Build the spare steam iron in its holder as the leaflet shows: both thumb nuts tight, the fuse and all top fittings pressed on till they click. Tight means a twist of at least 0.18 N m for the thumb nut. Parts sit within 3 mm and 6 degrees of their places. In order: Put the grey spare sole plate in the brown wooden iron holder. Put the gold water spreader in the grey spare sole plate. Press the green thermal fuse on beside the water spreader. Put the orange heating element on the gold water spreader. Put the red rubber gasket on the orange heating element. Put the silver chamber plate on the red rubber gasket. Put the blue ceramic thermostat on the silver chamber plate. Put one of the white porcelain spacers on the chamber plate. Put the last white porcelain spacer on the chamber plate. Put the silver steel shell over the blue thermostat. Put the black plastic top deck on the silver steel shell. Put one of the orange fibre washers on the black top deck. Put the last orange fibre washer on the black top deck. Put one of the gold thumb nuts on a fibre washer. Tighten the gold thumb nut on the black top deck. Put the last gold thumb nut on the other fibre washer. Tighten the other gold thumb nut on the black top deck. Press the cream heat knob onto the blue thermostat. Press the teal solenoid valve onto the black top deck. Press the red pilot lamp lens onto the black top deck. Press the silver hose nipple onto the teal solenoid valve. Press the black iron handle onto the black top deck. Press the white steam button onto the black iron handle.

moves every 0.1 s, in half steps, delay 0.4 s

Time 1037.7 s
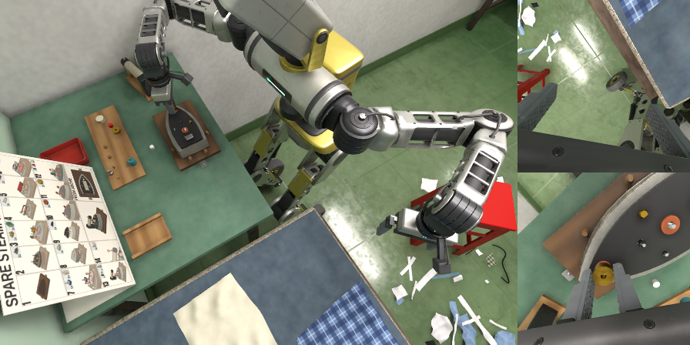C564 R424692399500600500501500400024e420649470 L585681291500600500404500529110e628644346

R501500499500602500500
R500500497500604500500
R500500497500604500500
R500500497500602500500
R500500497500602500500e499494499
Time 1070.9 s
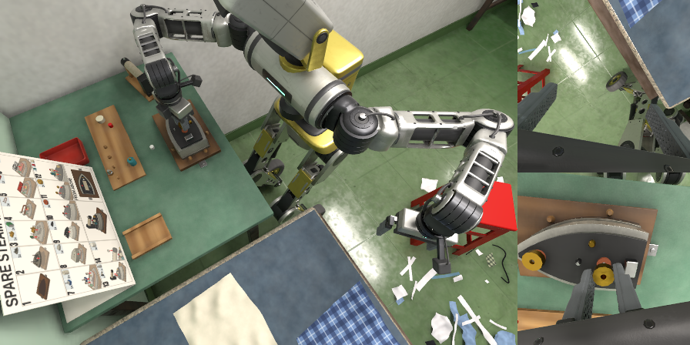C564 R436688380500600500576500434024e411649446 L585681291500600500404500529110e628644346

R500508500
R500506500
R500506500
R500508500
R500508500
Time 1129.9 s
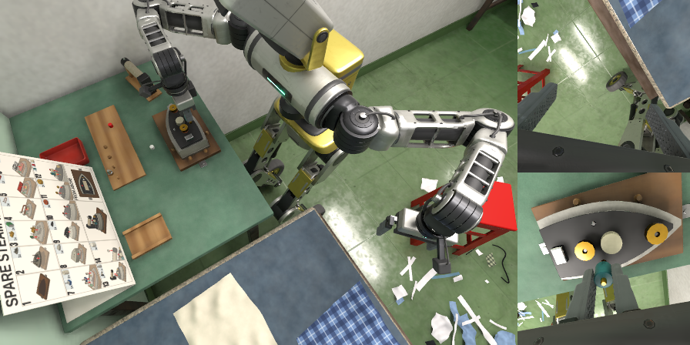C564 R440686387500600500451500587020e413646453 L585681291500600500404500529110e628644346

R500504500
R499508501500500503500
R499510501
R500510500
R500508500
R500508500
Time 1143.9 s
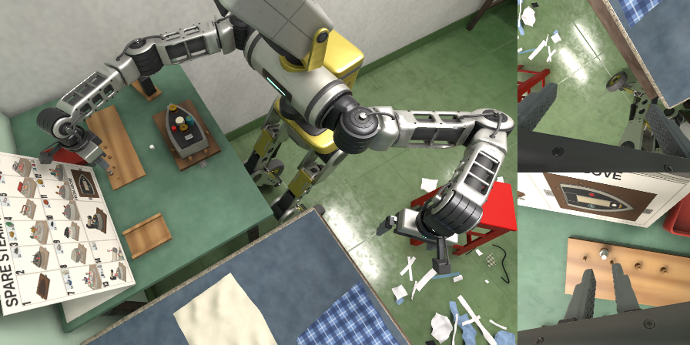C564 R375697350501600500419501559021e415648410 L585681291500600500404500529110e628644346

R500532500
R500550500
R500558500
R500548500
R500530500
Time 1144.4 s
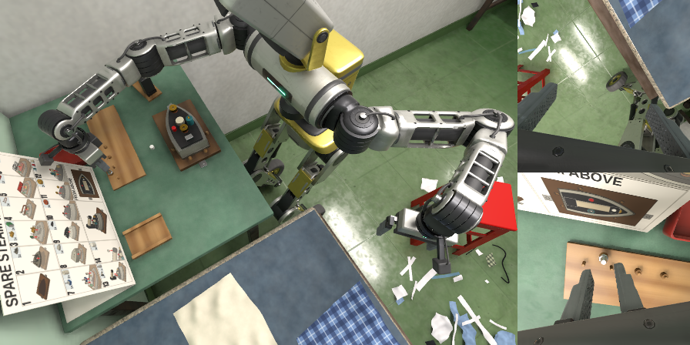C564 R375698350500600500419500559026e415648410 L585681291500600500404500529110e628644346

R500514500
R500504500
hold
hold
R500500500500500500473
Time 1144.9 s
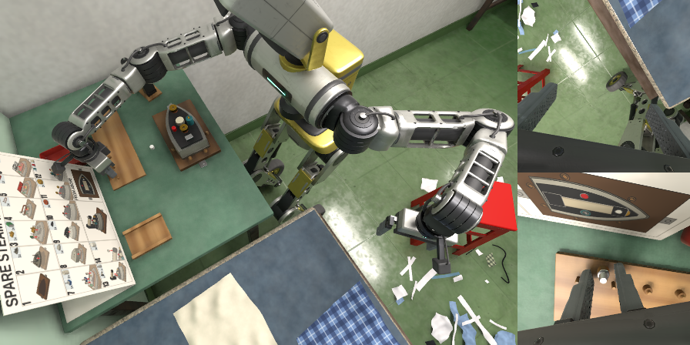C564 R375711350500600500419500559026e416654410 L585681291500600500404500529110e628644346

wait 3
R500498500
R500490500
R500478500
R504464502
R512456507
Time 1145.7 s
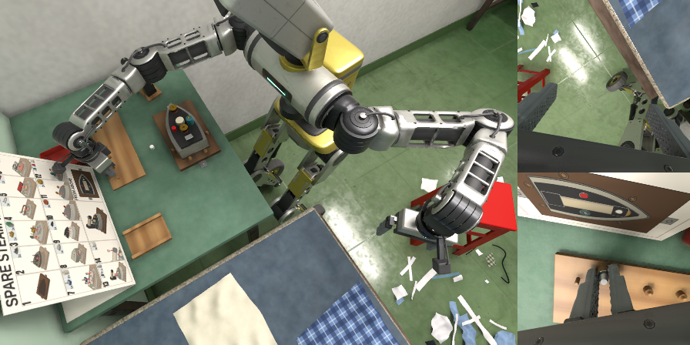C564 R375711350499600500419499559013e416655410 L585681291500600500404500529110e628644346

R535456520
R558458533
R579460546
R594460554500500497500
R601462558
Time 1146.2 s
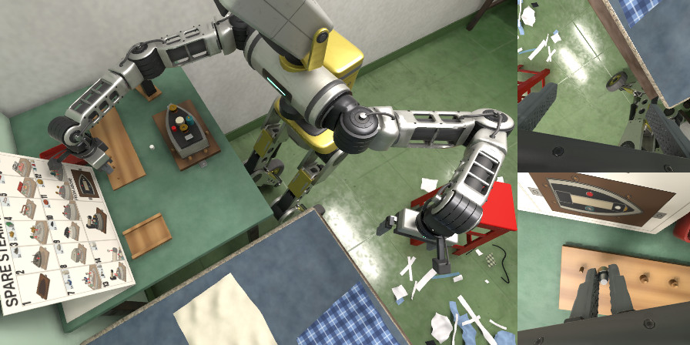C564 R376704351499600500419499559013e414651412 L585681291500600500404500529110e628644346

R603466560
R604466559
R604466559e504486554
R604466559e504480548
R601468558
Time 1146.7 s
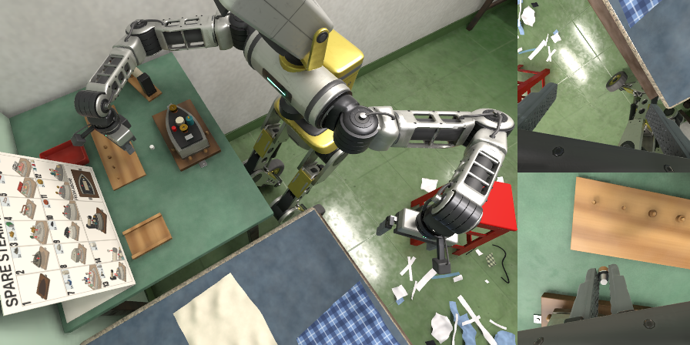C564 R397693363499600499419499559013e411650434 L585681291500600500404500529110e628644346

R594474554
R582482547
R560496534
R539506521
R520506509
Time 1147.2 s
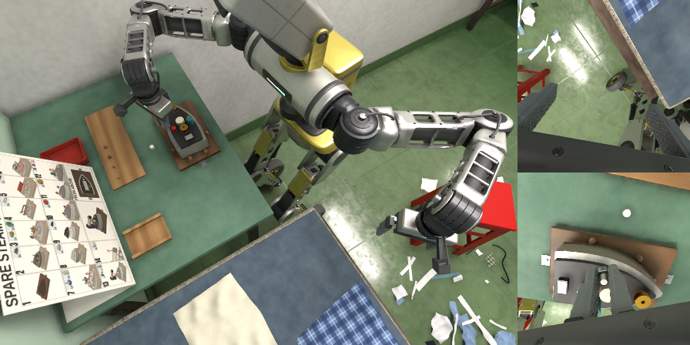C564 R425684379499600499419499559013e412646448 L585681291500600500404500529110e628645346

hold
hold
R500500500
hold
R500504500
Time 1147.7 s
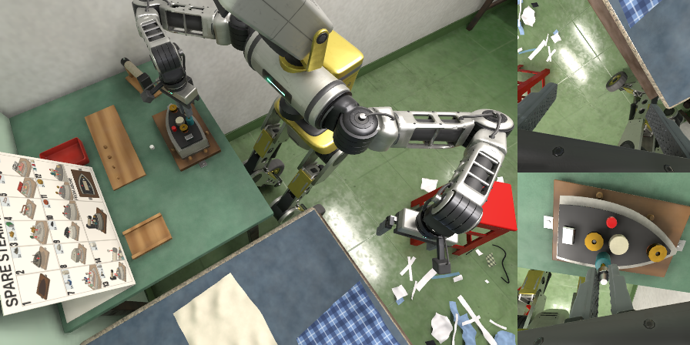C564 R440682388500600500419500559013e413645452 L585681291500600500404500529110e628644346

R499508499
R499510499
R500510500
R501510501
R500508500
R500506500
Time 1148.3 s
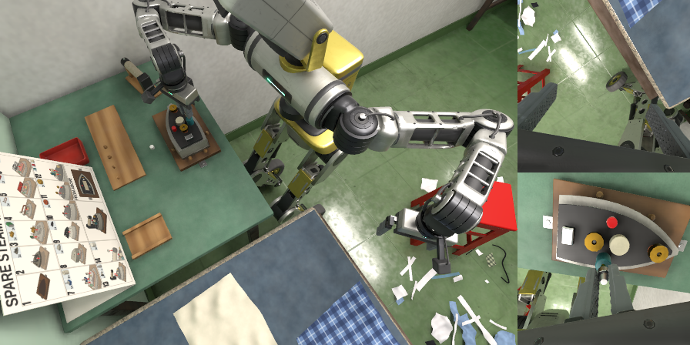C564 R440683387500600500419500559013e413646452 L585681291500600500404500529110e628644346

R500506500
R500508500
R500508500
R500506500
R500506500
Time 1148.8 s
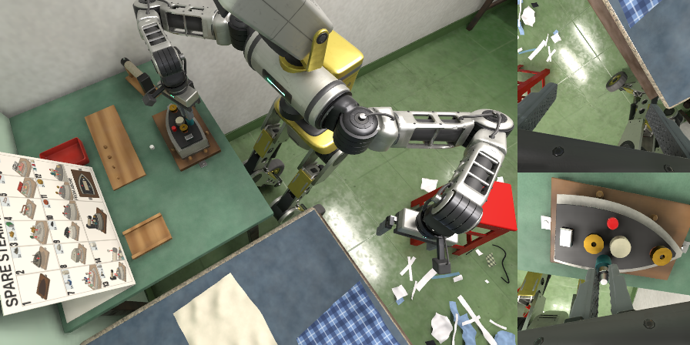C564 R440686387500600500419500559013e413647452 L585681291500600500404500529110e628644346

R500508500
hold
R500500500
hold
hold
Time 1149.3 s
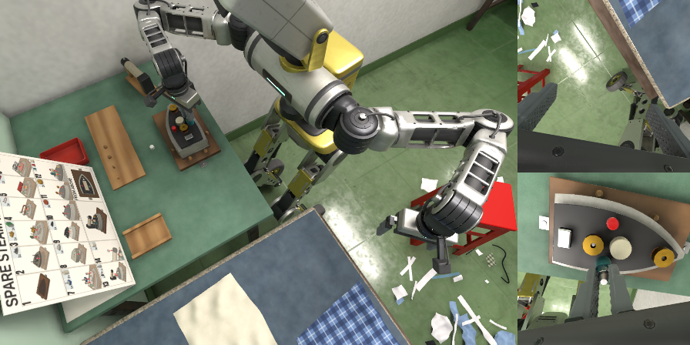C564 R440687388500600500419500559013e413647453 L585681291500600500404500529110e628644346

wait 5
R500498500
hold
hold
hold
hold
R500498500500500500514
R500498500500500500509
hold
hold
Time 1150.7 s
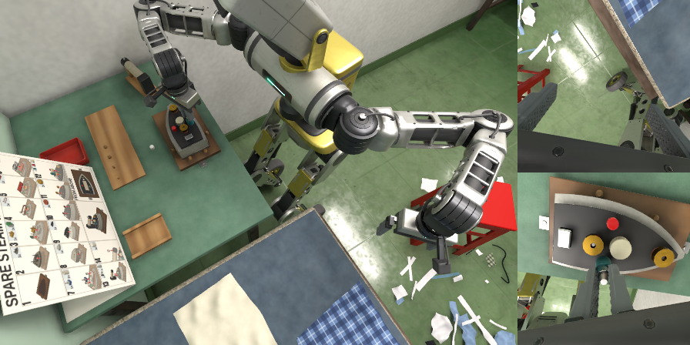C564 R440687388500600500419500559013e413647453 L585681291500600500404500529110e628644346

R501496499
R501486499
R500474500
R497462500
R484462501500508500500e501476504
